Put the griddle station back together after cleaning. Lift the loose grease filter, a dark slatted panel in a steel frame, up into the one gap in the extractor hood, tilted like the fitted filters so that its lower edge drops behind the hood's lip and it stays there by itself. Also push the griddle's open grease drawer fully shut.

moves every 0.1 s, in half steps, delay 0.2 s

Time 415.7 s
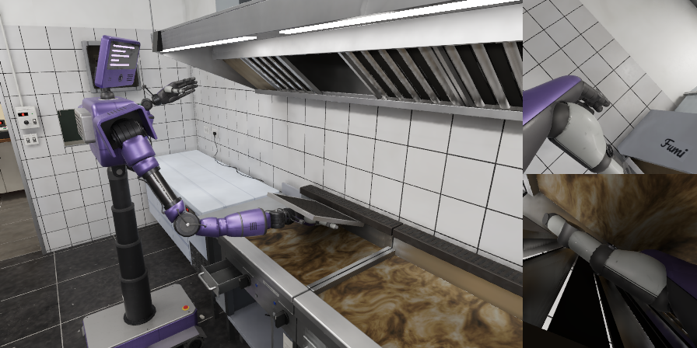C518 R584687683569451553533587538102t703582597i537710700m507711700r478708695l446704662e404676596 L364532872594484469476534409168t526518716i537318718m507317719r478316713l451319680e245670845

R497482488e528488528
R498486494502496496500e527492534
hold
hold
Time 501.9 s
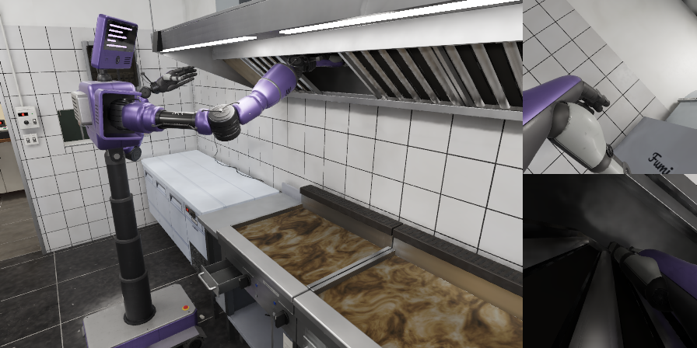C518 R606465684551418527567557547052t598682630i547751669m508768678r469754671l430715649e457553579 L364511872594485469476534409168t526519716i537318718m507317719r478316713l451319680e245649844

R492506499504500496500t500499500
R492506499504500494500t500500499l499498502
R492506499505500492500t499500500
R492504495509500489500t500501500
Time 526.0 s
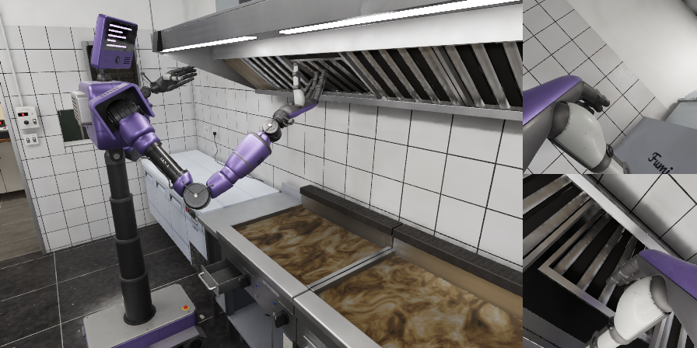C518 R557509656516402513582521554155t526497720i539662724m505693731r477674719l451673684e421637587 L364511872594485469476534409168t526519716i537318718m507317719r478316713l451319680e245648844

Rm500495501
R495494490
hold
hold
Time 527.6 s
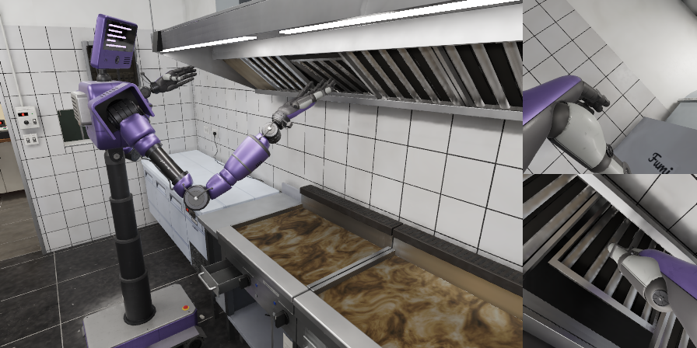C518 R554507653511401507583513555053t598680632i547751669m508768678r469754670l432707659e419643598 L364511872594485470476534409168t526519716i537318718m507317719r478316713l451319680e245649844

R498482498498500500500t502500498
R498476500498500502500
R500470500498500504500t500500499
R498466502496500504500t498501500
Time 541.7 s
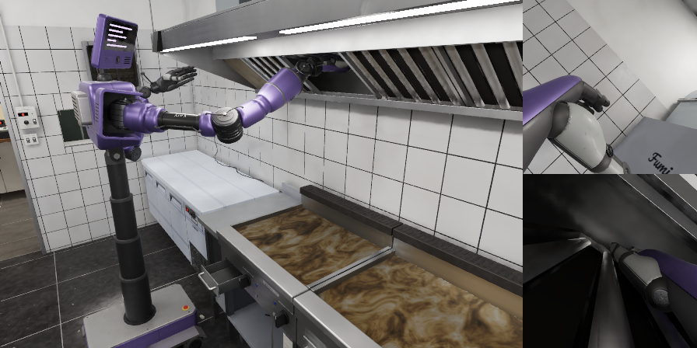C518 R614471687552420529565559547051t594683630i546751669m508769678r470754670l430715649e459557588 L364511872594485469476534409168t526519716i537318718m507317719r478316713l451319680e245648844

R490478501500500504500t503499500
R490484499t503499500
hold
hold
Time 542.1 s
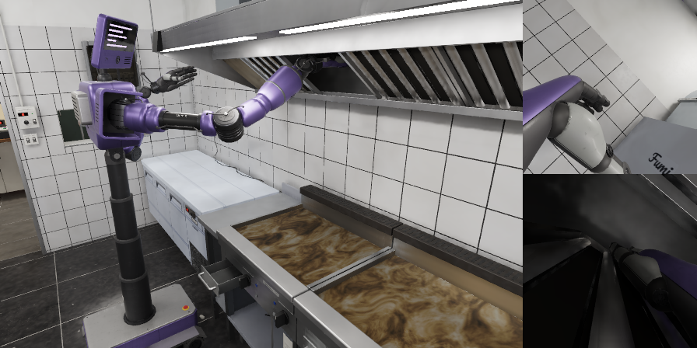C518 R613465686549417527567556549051t595683630i546751669m508769678r470754671l430715649e460557590 L364511872594485470476534409168t526519716i537318718m507317719r478316713l451319680e245649844

hold
hold
Rl500498503
hold
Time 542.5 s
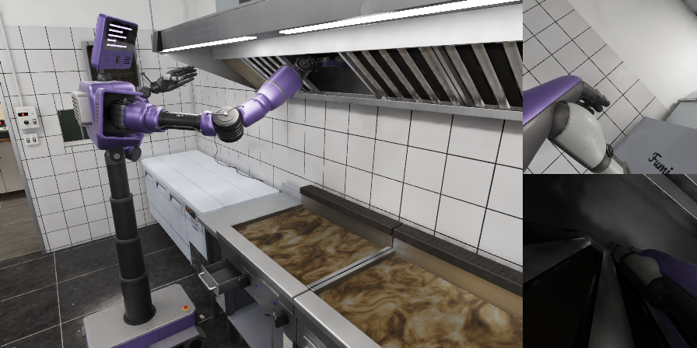C518 R613465686549417527568555549052t598682630i546751669m508769678r470754671l430715649e460557590 L364511872594485470476534409168t526519716i537318718m507317719r478316713l451319680e245649844

R490494505l500498503
R488494505499500508500
R484492503501500508500t499500500l500499501
R478492498501500508500
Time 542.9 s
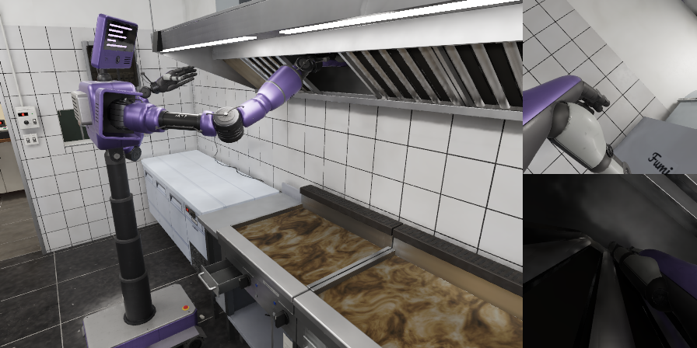C518 R613464686549417527568555549052t598682630i546751669m508769678r470754671l430715649e460557590 L364511872594485469476534409168t526519716i537318718m507317719r478316713l451319680e245649844

R475492494l499500500
R473492488l499498502
R475492486t500500501l499498502
R475494488l499499502e505488514
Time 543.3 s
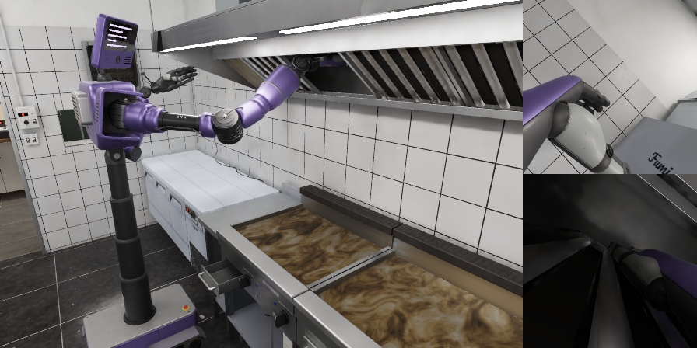C518 R610464685550418526567556549052t597682630i546751669m508769678r469754670l430716648e459558588 L364511872594485469476534409168t526519716i537318718m507317719r478316713l451319680e245648844

R475494490l500498502e505494518
R475496490t501499500l500498502
R477494488500500502500t502499500l500499500
R481498491502500498500t501500500l500498502
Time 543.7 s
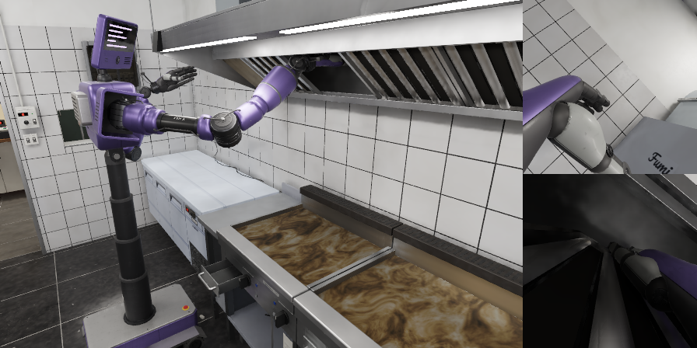C518 R605465682551418526566557549052t597682631i546751669m508769678r469754670l430716648e457561582 L364511872594485469476534409168t526519716i537318718m507317719r478316713l451319680e245649844

R486504495504500494500t500500499l500497503
R488508501505500494500t498501499l501497504
R490510501505502494500t496502500r499499501l501497504
R488508495507502489500t496502500
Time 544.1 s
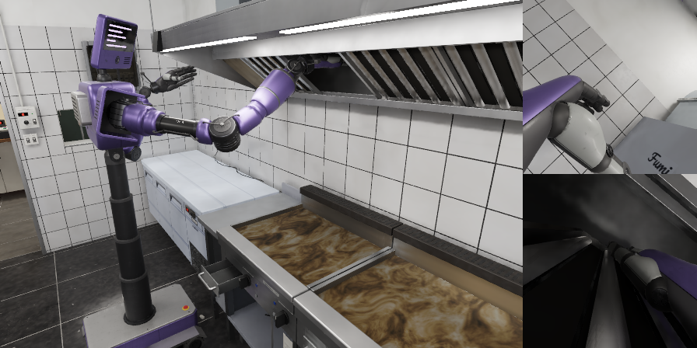C518 R602465681547416525569553550053t600681630i546751669m508769678r470755669l430716648e457565582 L364511871594485469476534409168t526519716i537318718m507317719r478316713l451319680e245649844

R487506491509502487500t501500500r499498502
R489506491511502489500t502499500m500498502r499497503
R489504493509500489500
R492498495509500491500t501500500i501499501m500497503r499497504
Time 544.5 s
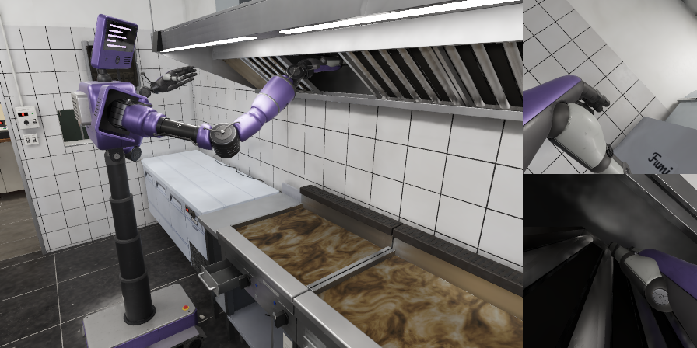C518 R600468681542413524572549550053t598682630i546751669m508770676r469755669l430714650e456573584 L364511872594485469476534409168t526519716i537318718m507317719r478316713l451319680e245649844

Rt499500500m500497504
Rr499497504
Rm500496505r500496504l500500499
R496490494
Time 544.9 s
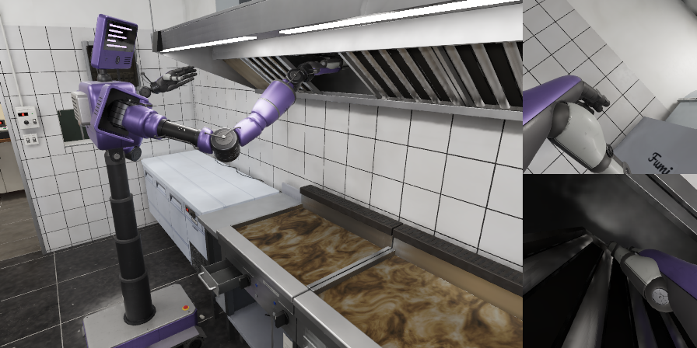C518 R599470681540411522573546551054t600681630i547751669m508770676r469755669l431713651e456578587 L364511872594485469476534409168t526519716i537318718m507317719r478316713l451319680e245649844

R495494492507500493500t501500500l500501498
R493500493509500489500t500501500i499500500r499497504l500502498
R491508493511502485500t499500500m500496504
R491516493513502483500
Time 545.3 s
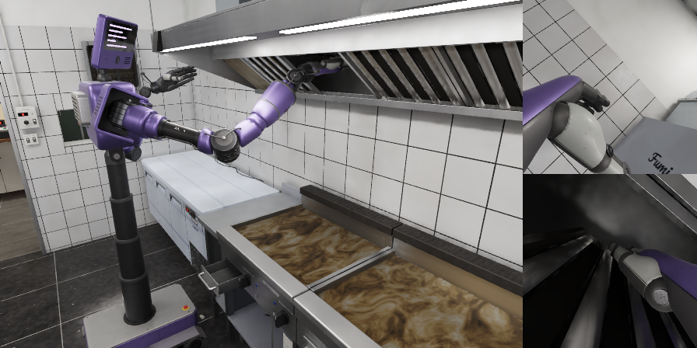C518 R599470681539410522574544551052t599681630i547751670m507769677r469754670l430714650e456579588 L364511872594485469476534409168t526519716i537318718m507317719r478316713l451319680e245649844

R493520491515502481500m500496505
R493520489514502479500
R493520491514502479500r500498502
R493518491516502481500
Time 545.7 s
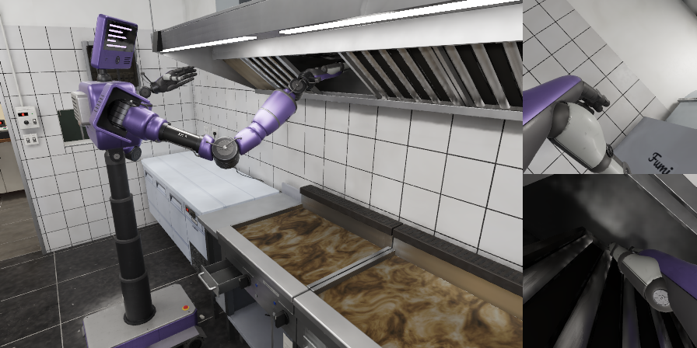C518 R597475680529406517578534553052t597682630i546751669m507769678r468753672l430715649e454592599 L364511872594485469476534409168t526519716i537318718m507317719r478316713l451319680e245649844

R493520491516502481500
R493520493516502481500r501499501
R493522493516502481500m501495505
R493520493516502481500r501500500
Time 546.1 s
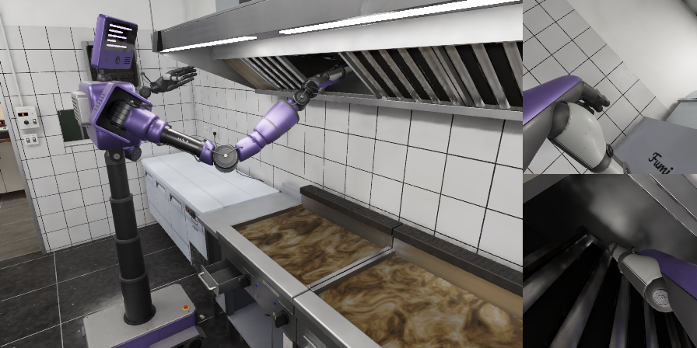C518 R596480679519403512581523555052t597682630i546751669m507769678r469752672l430715649e453599608 L364511872594485470476534409168t526519716i537318718m507317719r478316713l451319680e245648844

R493520493515502483500
R491518493515502483500r500501499
R491512491513502485500
R493506493511502487500m499495505
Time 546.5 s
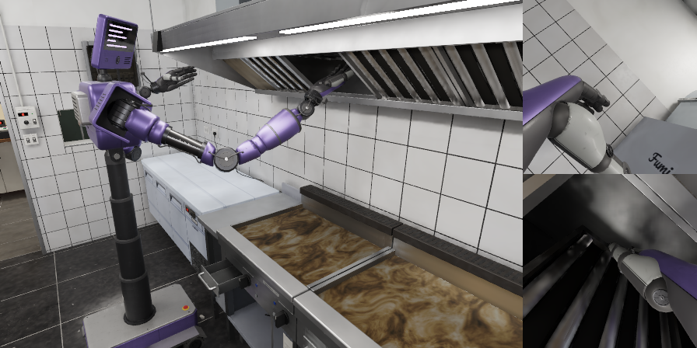C518 R594486678507400505583509556052t597682630i546751669m508769678r470753672l430715649e451604622 L364511872594485469476534409168t526519716i537318718m507317719r478316713l451319680e245649844

R493498493509502491500
hold
Rm500495507r500500499
Rm500494507
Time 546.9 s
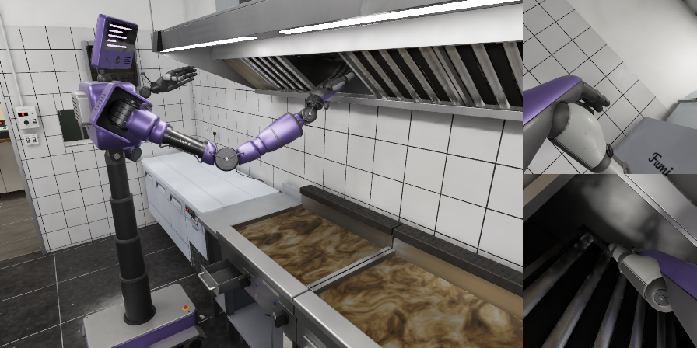C518 R594488678503400502583504555052t597682630i546751669m508768678r469753671l431715649e451605626 L364511872594485470476534409168t526519716i537318718m507317719r478316713l451319680e245649844

Rm500495507
R496494494507500493500r500499501
R496496498509502493500m499495506r500498502
R498496500509504491500r500498503
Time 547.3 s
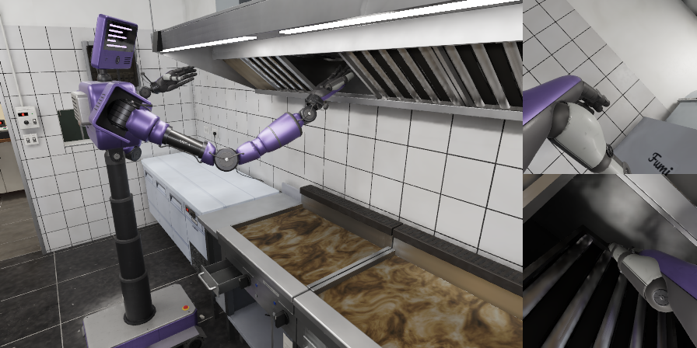C518 R594488678504400502583504555052t597682630i546751669m508769678r469754670l431715649e450605626 L364511872594485469476534409168t526519716i537318718m507317719r478316713l451319680e245649844

R500498502509504491500r500500502
R498498500509502491500m500497503r500500501
R498498500509502493500
R496494496m500498501r500501499
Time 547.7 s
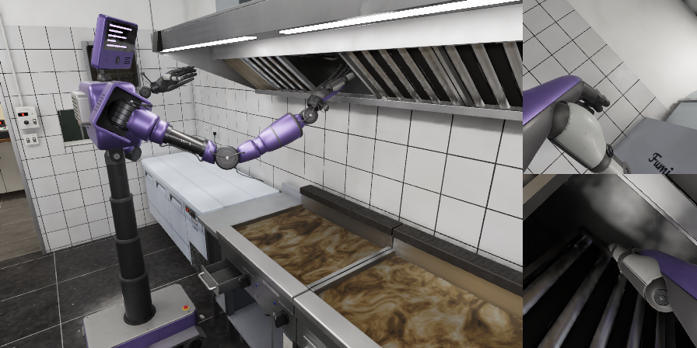C518 R594490680500400499585500553051t597682630i546751669m507766681r469755670l430715649e451604632 L364511872594485470476534409168t526519716i537318718m507317719r478316713l451319680e245649844

Ri501500501m500499500r500498502
Rr500498502
Ri500498503m500499501r500499500
Ri500499501m501499501r501497503
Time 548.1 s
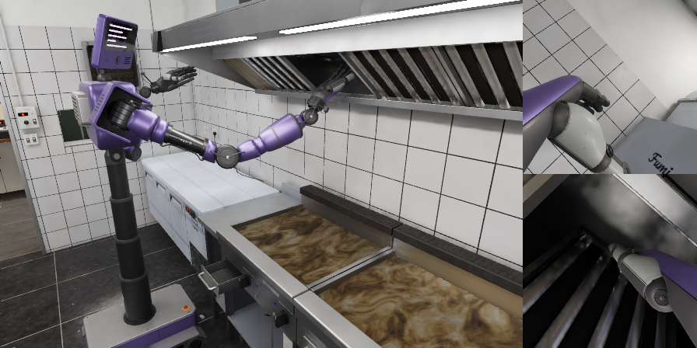C518 R594490680500400497585499553052t597682630i547753667m507766680r469755669l430715649e450603634 L364511872594485469476534409168t526519716i537318718m507317719r478316713l451319680e245649844

hold
Ri500498502r501496504
Ri500496504r500496505
R493488493504502496500i500495505m500501500
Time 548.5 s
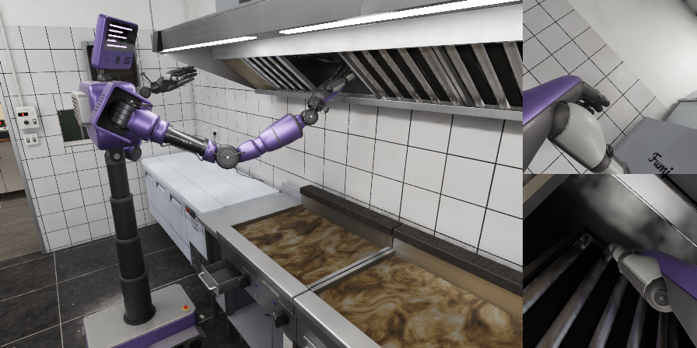C518 R595490680500400497585499553052t597682630i547754666m508765681r470755669l431715649e450603634 L364511872594485469476534409168t526519716i537318718m507317719r478316713l451319680e245649844

R493484493502500500500i499495506r500496505
R495480492498500504500i500495506m500502499
R493476491496500506500i499495506m500502498
R493474493495500506500
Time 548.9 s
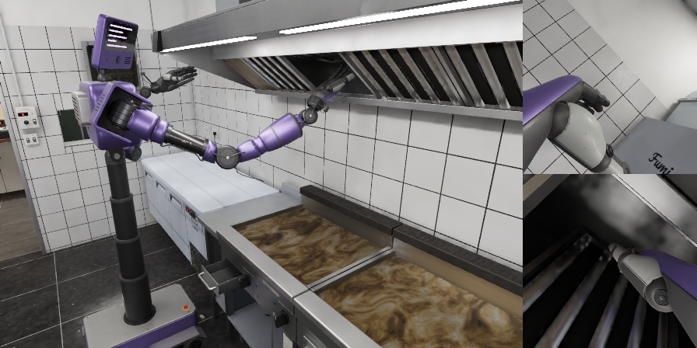C518 R595489680503400498585501553052t597682630i547752668m508767680r469754670l431715649e450604634 L364511872594485469476534409168t526519716i537318718m507317719r478316713l451319680e245649844

R495474492493500509500r500497504
R495472492493500509500
R495472492493500509500
R495472492493500509500i499495506
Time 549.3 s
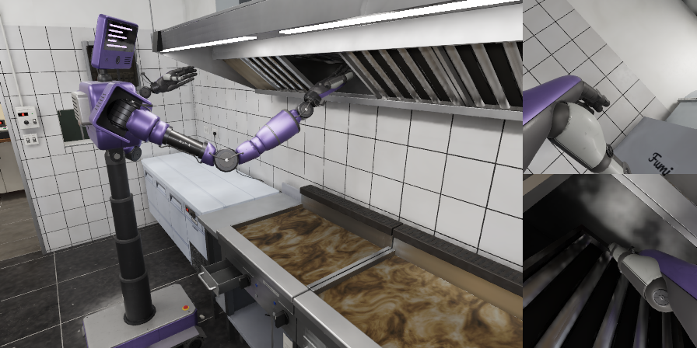C518 R596487681513401505585514552052t597682630i547752669m508769678r469753671l431715649e450606627 L364511872594485469476534409168t526519716i537318718m507317719r478316713l451319680e245649844

R495472492493500509500
R493474491495500506500r500497503
R491476489494500504500
R487480489494500504500i500494507
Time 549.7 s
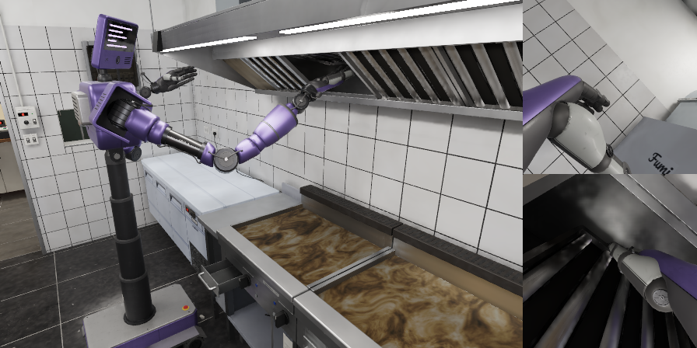C518 R597483682523403512583526550053t597682630i546752668m508769678r469754671l431715649e451604617 L364511872594485469476534409168t526519716i537318718m507317719r478316713l451319680e245649844

R485482487496498502500
R483484483496498502500i500493508
R483484485496500502500
R485486487498500502500i500493508
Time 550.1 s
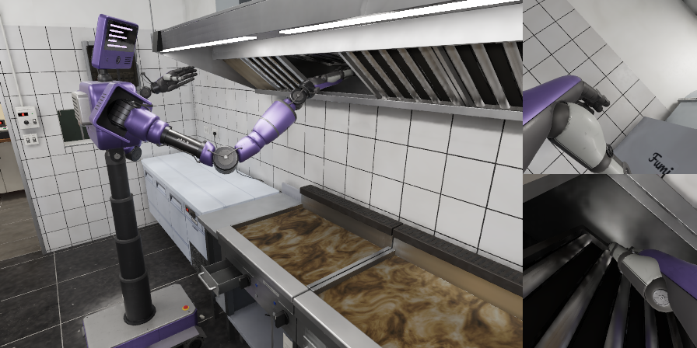C518 R597482682528405516581532549053t597682630i546752668m508769678r469754670l431715649e452601608 L364511872594485469476534409168t526519716i537318718m507317719r478316713l451319680e245649844

hold
R496492494i500496504
hold
Ri500497502
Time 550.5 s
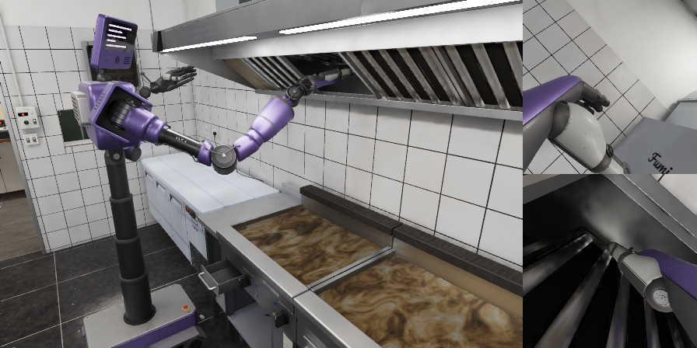C518 R596482681532407518579537548051t597682630i547749672m508769678r469753671l431715649e452598601 L364511872594485470476534409168t526519716i537318718m507317719r478316713l451319680e245649844

Ri500498502
R495490492502500496500i500498502
R497488492r500498502
R499486492500500500500i500498502
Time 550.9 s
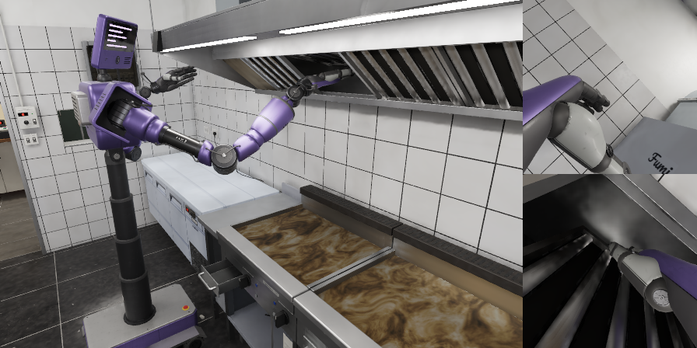C518 R596482681532407519579537548051t597682630i547749671m508769678r469753671l431715649e452598600 L364511872594485469476534409168t526519716i537318718m507317719r478316713l451319680e245649844

R502482496498500502500i500498502r500498502
R502478496496500504500
R504480496496500504500
R504488496496500504500i500498503r500498503
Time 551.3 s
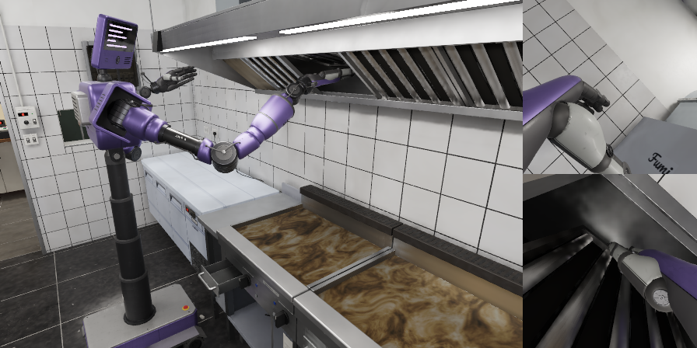C518 R597481682536409521578542547052t597682630i547750670m508769678r469754670l431715649e453594596 L364511872594485469476534409168t526519716i537318718m507317719r478316713l451319680e245649844

R504496496498500502500
R504504496500498500500i500498502
R504508498m499499500
R504508498502500496500i501498502r500497503
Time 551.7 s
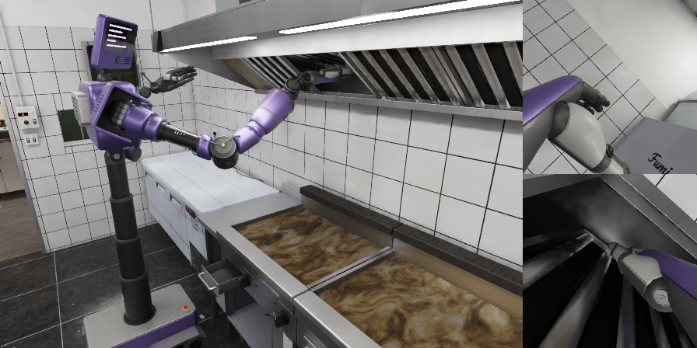C518 R599481682541412524575548545052t597682630i547751670m508769678r469754670l431715649e454587590 L364511872594484469476534409168t526519716i537318718m507317719r478316713l451319680e245649844

R500504498m499499501
R498498496m500499501
hold
Rr500497504
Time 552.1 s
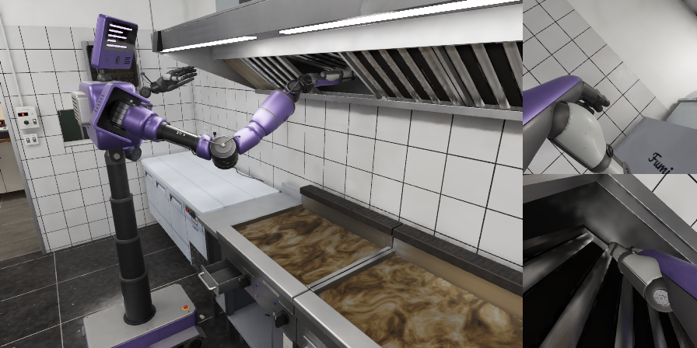C518 R600484683542413526575549545052t597682630i547751669m507769677r469754670l431715649e454587589 L364511872594485469476534409168t526519716i537318718m507317719r478316713l451319680e245649844

Rm500499502
Ri500498503m500498503
Ri498496506m500488513r502490510l502497505
Ri497496506r502488512l503497505
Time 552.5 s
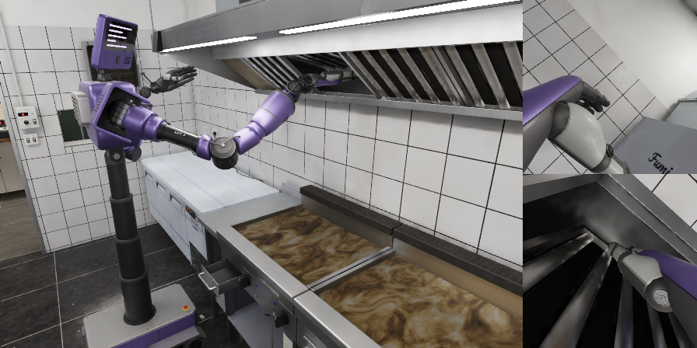C518 R600484683541413526575549545052t597682630i547751669m507769678r469754670l431715649e454587589 L364511872594485469476534409168t526519716i537318718m507317719r478316713l451319680e245649844

Ri496494507r502490511l503496505
Ri497489512r501494506l502492508
Ri500494506r501497504l501493507
Ri502493507
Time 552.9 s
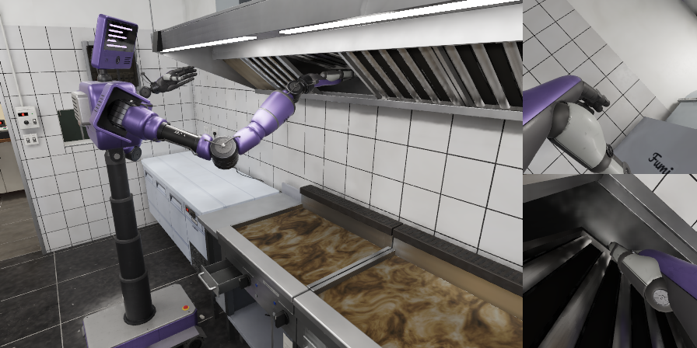C518 R601484683541412526575548545045t597682630i543745678m508761686r470746679l434710656e454587589 L364511872594485469476534409168t526519716i537318718m507317719r478316713l451319680e245649844

Ri504496504r501497503
Ri504495504m500498502r500495505l500499501
Ri504497502r500494505
Ri503498501r500494505
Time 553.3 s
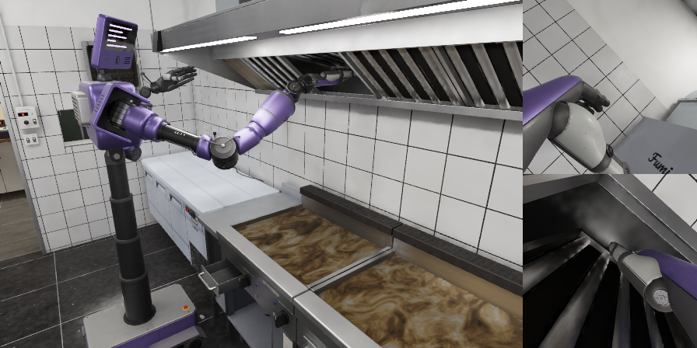C518 R600484683541413525575549545043t597682630i545742680m508759688r471745681l434705661e454587589 L364511872594485469476534409168t526519716i537318718m507317719r478316713l451319680e245649844

Ri500496503
Ri497495505m500497503r500496504
Ri494496505m501496503r500497503
Ri492496505m501495505
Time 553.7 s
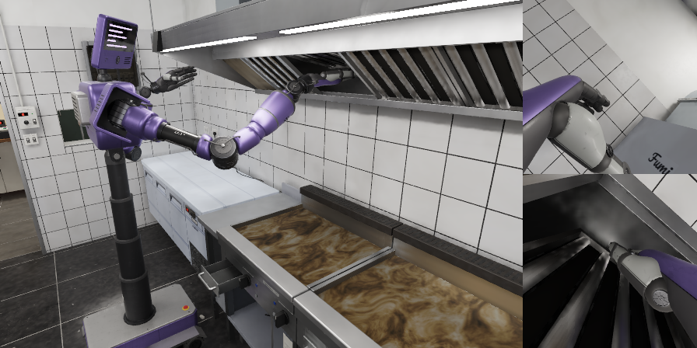C518 R600484683541413526575549545042t597682630i547740681m508759689r471743682l435704661e454587589 L364511872594485469476534409168t526519716i537318718m507317719r478316713l451319680e245649844

R494494495i492496504r500497503
R494498495505500494500i495499501r500496503
R493504493509500489500i500505495m501496504r500496504
R493508493511500487500i505505495m501495504
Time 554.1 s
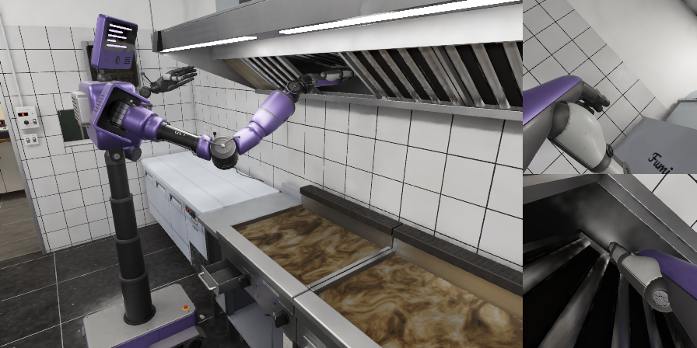C518 R600485683541413525575549545040t597682630i540739684m508757691r471741684l435704661e453587589 L364511872594485469476534409168t526519716i537318718m507317719r478316713l451319680e245649844

R493514493511500485500i509504495r500497503
R491512491513500483500i505503497m501495504
R491514491513500483500m501495504
R491514491515502485500i499504496m501495505r499498501
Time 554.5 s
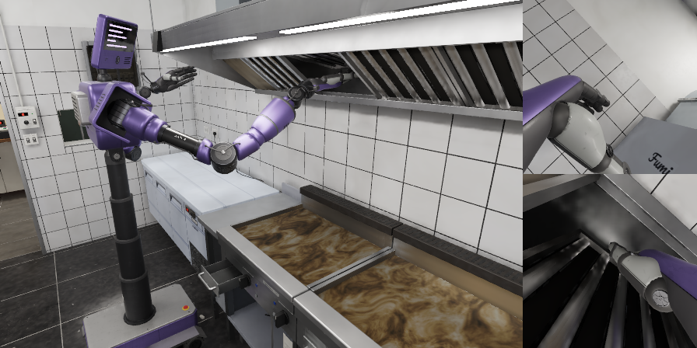C518 R599489682534409522578540548042t597682630i546742681m509756691r471740685l435704661e452597597 L364511872594485469476534409168t526519716i537318718m507317719r478316713l451319680e245649844

R491512491515502485500i499500500m501494505
R491512491515502485500i499498502
R491510489515502485500i499499501m501494505
R491510489515502485500r500499502
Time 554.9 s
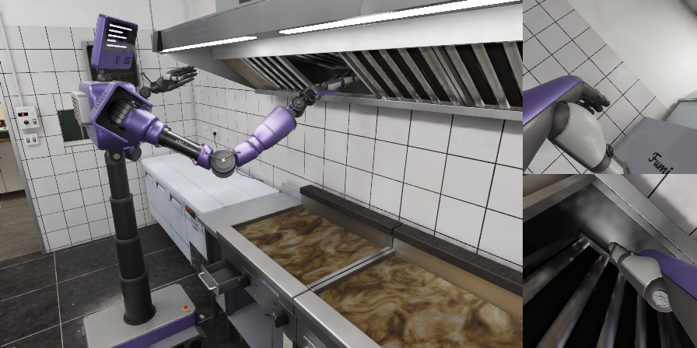C518 R598493682527405518581532550043t597682630i545745678m509756691r471740685l435704661e450604605 L364511872594485470476534409168t526519716i537318718m507317719r478316713l451319680e245649844

R491510489515502487500i500503497
R491510491513502487500r500499501
R491504491511502489500m500494505
R493498491509500491500i500499500
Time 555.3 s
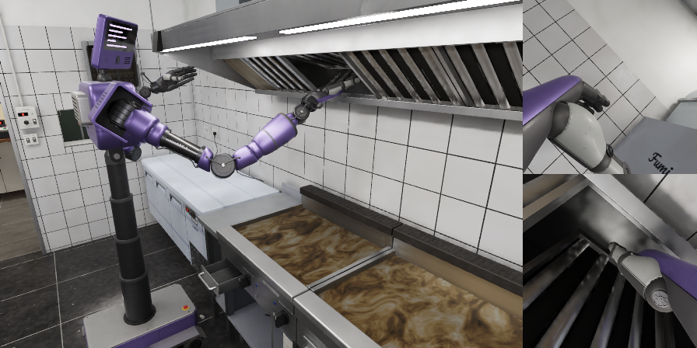C518 R597497681520403512583523551042t597682630i545744679m510756691r471740686l434704661e448610615 L364511872594485470476534409168t526519716i537318718m507317719r478316713l451319680e245649844

Ri500499501
R493490491i500501499
Ri501505495r500499501
Ri501503497m500494506
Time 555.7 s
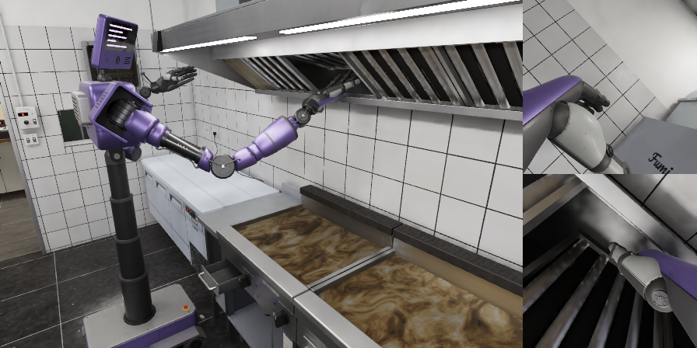C518 R596499680517402510583520552041t597682630i544741682m509756690r471740685l434704661e447612620 L364511872594485469476534409168t526519716i537318718m507317719r478316713l451319680e245649844

Ri499495505m498486511r502496503
Rm497486511r502498501
Ri499495505r502501498
Ri500496503r501502497
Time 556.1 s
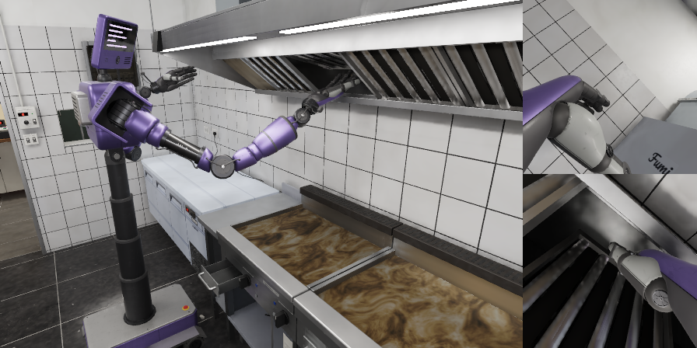C518 R596499681517402510583520552040t597682630i545742681m509754692r471738686l434704661e447613620 L364511872594485469476534409168t526519716i537318718m507317719r478316713l451319680e245649844

Ri500497503r500502497
Ri500498502r499499500
Ri500498502r499498502
Ri500502498
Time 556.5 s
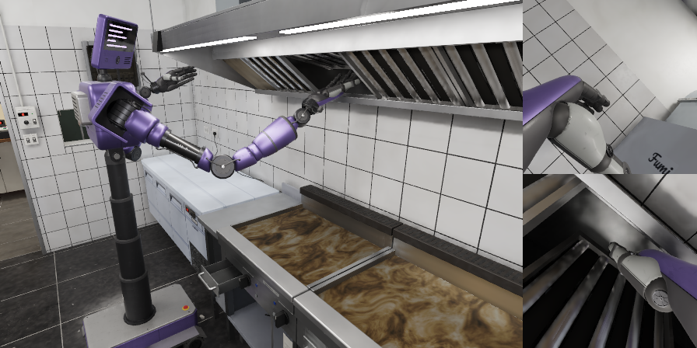C518 R596498680517402509583520552037t597682630i544737685m506751694r473740683l434704661e447613620 L364511872594485469476534409168t526519716i537318718m507317719r478316713l451319680e245649844

Ri500504496
Ri500505495r499498502
Ri500499500r499497503
Ri500496503r499496505
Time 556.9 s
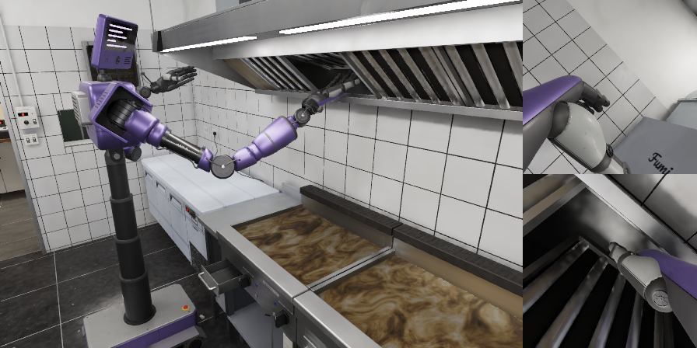C518 R596498680517402509583520552037t597682630i544740683m506750695r472738685l434704661e446613620 L364511872594485469476534409168t526519716i537318718m507317719r478316713l451319680e245649844

Ri500496504r499495505
Rt507492506m500493506
Rt502493505r500497502
Rt502494504m500492506r500499500
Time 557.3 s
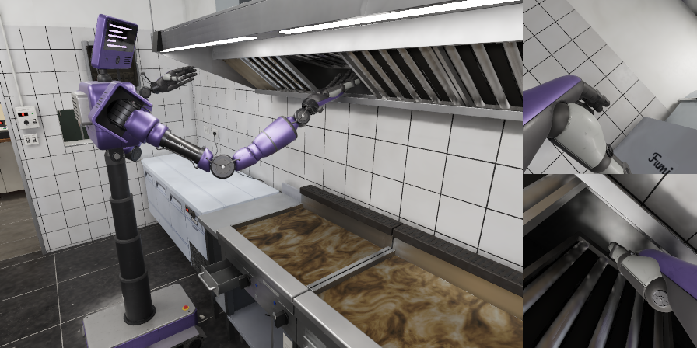C518 R596498681517402510583520552035t597681630i544737685m506749697r471737688l434704661e447613620 L364511872594485469476534409168t526519716i537318718m507317719r478316713l451319680e245649844

Rt533478506m499491507r501502497
Rm499490507r501504496
Rt532476505r501505495
Rt525472506
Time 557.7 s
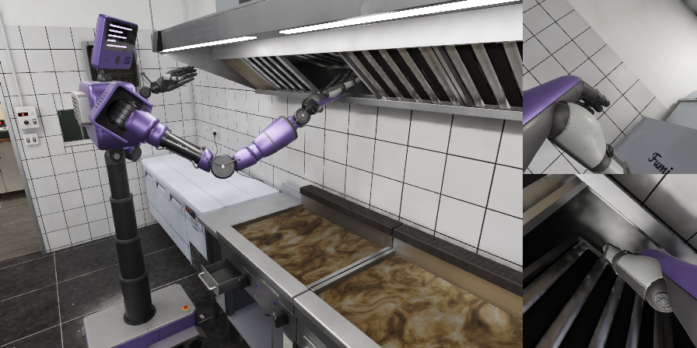C518 R596498680517402510583520552051t619665639i544736686m505748698r472737686l434704661e447612620 L364511872594485469476534409168t526519716i537318718m507317719r478316713l451319680e245649844

Rt524472503i500499500r500499501
Rt525472499i500501499r500497503
Rt519465506i500500499
Rt514461510
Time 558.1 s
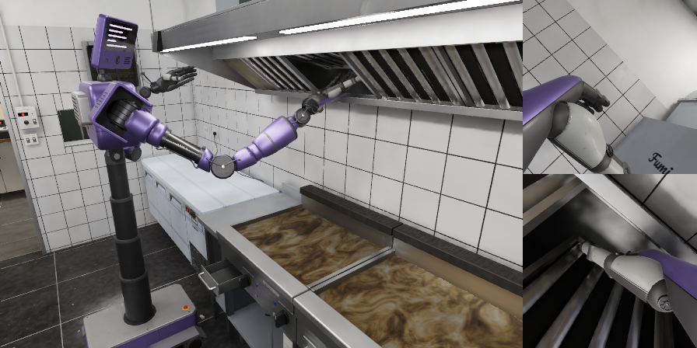C518 R596498680517402509583520552088t657627644i544736686m505746699r472739684l434704661e446613620 L364511872594485469476534409168t526519716i537318718m507317719r478316713l451319680e245649844

Rt512461508i500499501
Rt509460507i500497504r499499501
Rt506468504i499495505r499499502
Rt503459504i499495505r498498502
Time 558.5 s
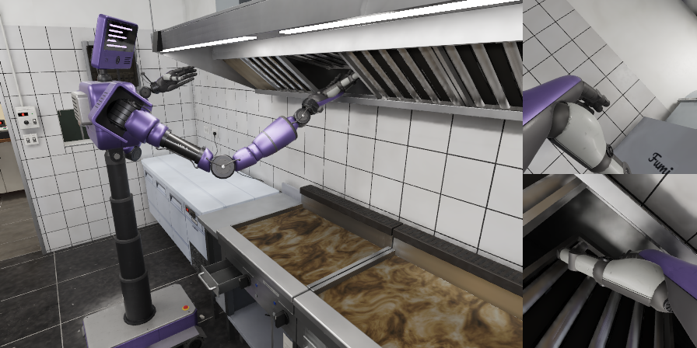C518 R596499680517402509583520551130t673585653i544737685m505746699r472738685l434704661e446613620 L364511872594485469476534409168t526519716i537318718m507317719r478316713l451319680e245649844

Rt502461501i500497503r498498502
Rt503467497i500499500r499498501
Rt502471496i500505495r500499500
Rt499471496i500505495r502500499
